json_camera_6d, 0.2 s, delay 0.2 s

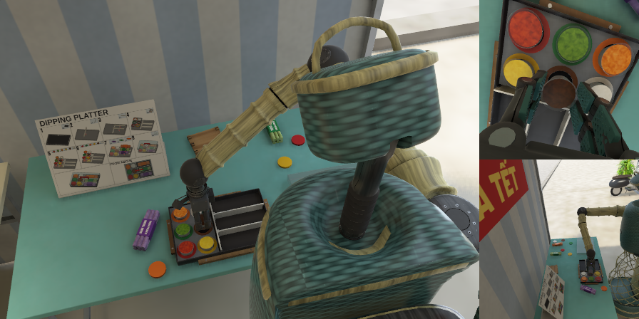R -127 196 1397, 2 68 74, -23 -71 66, 47. Base. Camera 2039, -3 -67 -74
{"arm": {"position": [-0.127, 0.196, 1.397], "rotation": [-0.972, 0.188, -0.141, -0.234, -0.711, 0.663], "gripper": 0.047}, "base": [0.000, 0.000, 0.000]}

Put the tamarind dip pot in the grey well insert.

{"arm": {"position": [-0.127, 0.217, 1.421], "rotation": [-0.972, 0.182, -0.148, -0.234, -0.718, 0.656], "gripper": 0.043}, "base": [0.000, 0.000, 0.000]}
